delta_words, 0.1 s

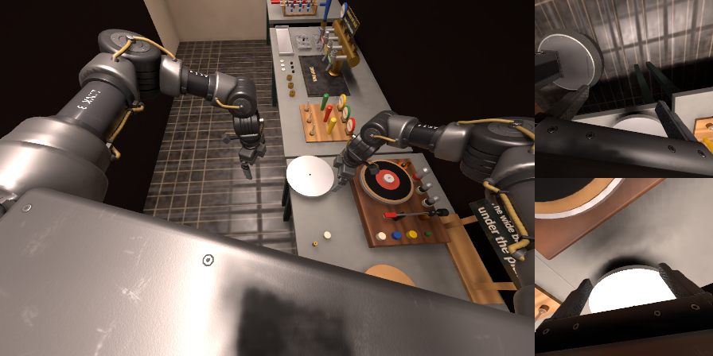R 278 683 391, -12 99 3, -26 0 -97, 110. L -44 617 407, 7 100 -4, 39 1 92, 110. Base. Camera 753, 0 87 49, 100 0 0

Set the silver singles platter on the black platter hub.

R right 1 up 1 near 1 tipaway 0 L right 67 down 25 away 19 ccw 4 tipright 1 B500500500
